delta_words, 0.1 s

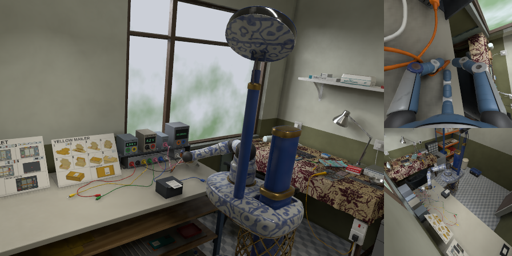R 89 796 1999, 23 46 86, 90 -44 -1, 20, tips 0 -18 147, 15 9 146, -17 8 146. Base. Camera 818, 2 26 97, 100 -9 0

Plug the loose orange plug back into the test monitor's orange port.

R down 3 cw 2 close 1t500499500i500500500m501501500 B500500500
